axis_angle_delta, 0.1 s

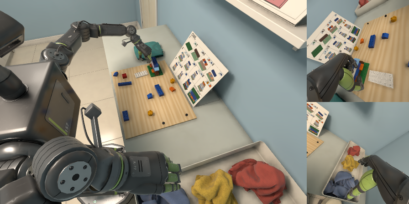R 370 -261 414, 0 0 -100, 100 0 0, 96, tips 15 -12 123, 21 106 124, 4 106 125, -13 107 122, -28 104 102. L 444 538 109, 1 0 -100, -78 63 -1, 15, tips 16 -26 108, 17 -69 111, 6 -43 71, -10 -40 63, -21 -39 57. Base. Camera 377 -349 820, 7 59 -80, 99 -16 -3

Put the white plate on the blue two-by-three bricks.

right position: 0.0 0.0 0.0
left position: -1.9 -0.6 -2.0; rotation: -0.01 0.00 -1.00 9.5; gripper: 3.2; thumb: 0.0 1.1 0.1; index: -0.2 -1.1 -0.1; middle: 0.0 0.0 0.3; ring: 0.0 0.0 0.1; little: 0.0 0.0 0.2
base: 0.0 0.0 0.0
